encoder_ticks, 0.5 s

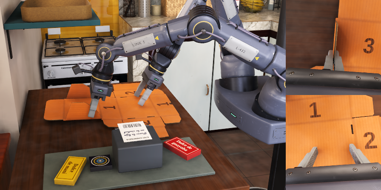R joints -49 45 -39 117 -52 5 72, 501 -102 18, 51 -2 -86, -4 -100 0, 82. L joints -19 68 -6 47 -21 56 23, 698 35 34, 30 -1 -95, -4 -100 0, 2. Torso joints 487. Base. Camera 763 1157 540, -20 -91 -37, -98 22 -1
1496,2562,1609,3375,1459,2099,2866,82,1827,2818,1976,2582,1810,2681,2309,2,487,0,0,2048

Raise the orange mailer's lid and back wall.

1506,2579,1614,3369,1462,2095,2870,82,1743,2634,1925,2887,1720,2485,2439,4,487,0,0,2048
